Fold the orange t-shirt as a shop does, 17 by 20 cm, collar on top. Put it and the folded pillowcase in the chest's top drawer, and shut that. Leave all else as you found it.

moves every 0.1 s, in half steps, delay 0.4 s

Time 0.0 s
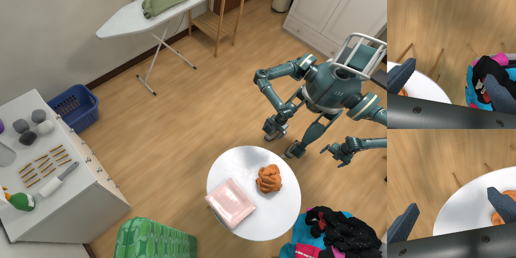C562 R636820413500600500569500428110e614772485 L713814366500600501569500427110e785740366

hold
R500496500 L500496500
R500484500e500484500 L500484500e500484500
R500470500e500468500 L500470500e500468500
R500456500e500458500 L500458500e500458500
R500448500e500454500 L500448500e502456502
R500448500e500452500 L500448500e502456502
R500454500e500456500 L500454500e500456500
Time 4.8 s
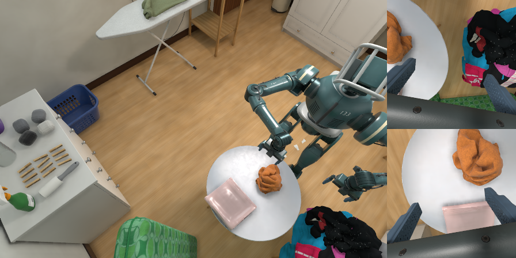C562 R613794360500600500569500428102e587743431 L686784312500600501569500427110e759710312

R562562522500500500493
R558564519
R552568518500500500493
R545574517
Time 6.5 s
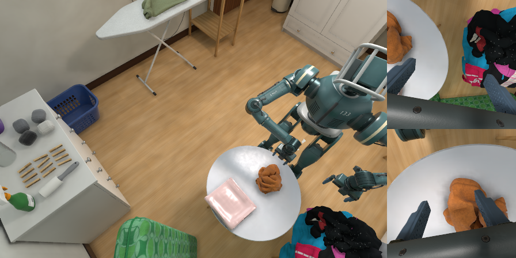C562 R645835371500600500569500428072e593766425 L686784312500600501569500427110e759710312

R503558495
R501556496
R500546498
R500532500
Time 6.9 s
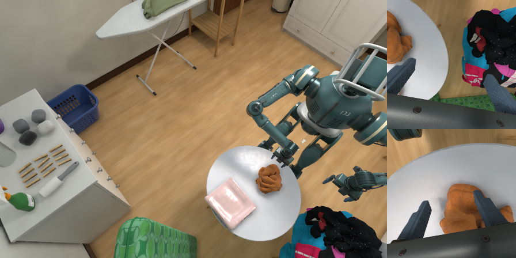C562 R645845370500600500569500428069e595771424 L686784312500600501569500427110e759710312

R500516500
hold
hold
hold
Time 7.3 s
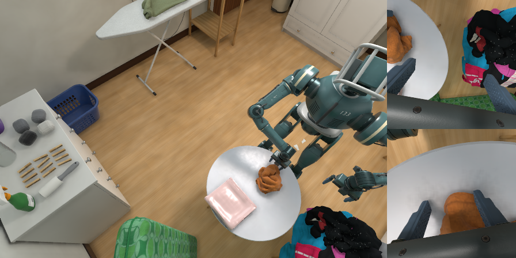C562 R646856369500600500569500428069e598777423 L686784312500600501569500427110e759710312

hold
R498502498500502502488
R498504498500502502477
R498504498
hold
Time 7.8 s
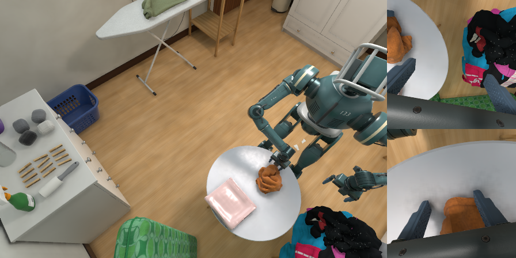C562 R646857369500600500569500428069e599778423 L686784312500600501569500427110e759710312

hold
R498504502502500500489
hold
hold
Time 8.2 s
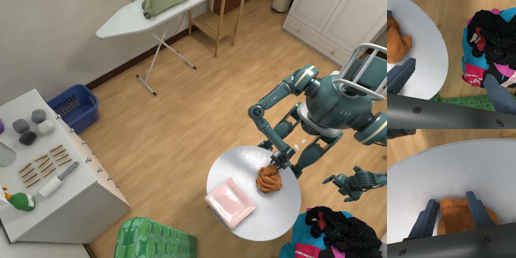C562 R645857369499600499568500427046e599778423 L686784312500600501569500427110e759710312

hold
R498504502502500500490
hold
R498504502500500500497
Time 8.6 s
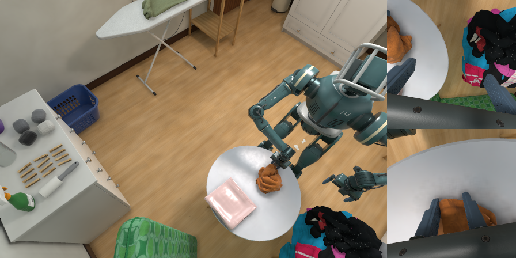C562 R645857369500600500568500427035e599778423 L686784312500600501569500427110e759710312

hold
hold
R498504502502500502500
R498502502502500502490
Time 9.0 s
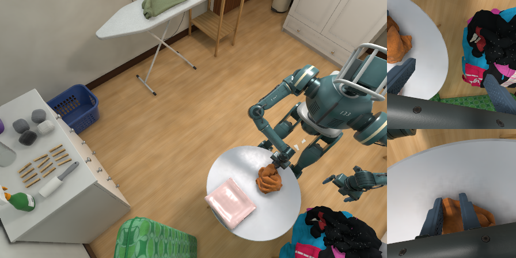C562 R645857369500600500568500427023e599778423 L686784312500600501569500427110e759710312

hold
hold
hold
hold
hold
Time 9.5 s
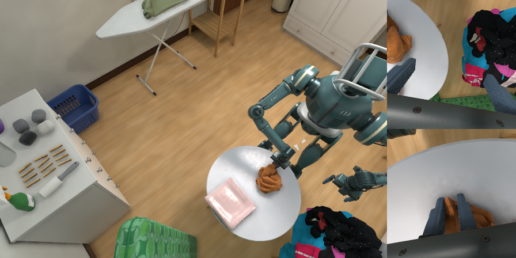C562 R645857369500600500569500427015e599778423 L686784312500600501569500427110e759710312

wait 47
R500504502500500500493
R500504502500500500493
R498504502502500500495
hold
hold
hold
R498504500500500500490
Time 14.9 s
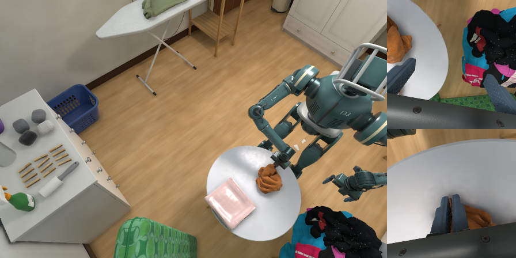C562 R645857369500600499569500427004e599778423 L686784312500600501569500427110e759710312

hold
hold
hold
R496488499500500502500
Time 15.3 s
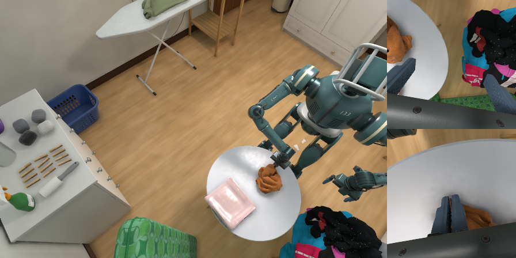C562 R645857369500600500569500427004e599778423 L686784312500600501569500427110e759710312

R493470493498498502500
R492448487496496503500
R487432484497494505500
R487424482495492505500
R487426482495492505500
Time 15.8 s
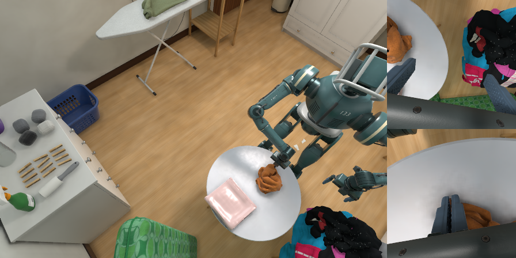C562 R645857369499600500569500427003e598777423 L686784312500600501569500427110e759710312

R487426482495494505500
R485426482495494505500
R485424482491490508500
R483424484485486510500
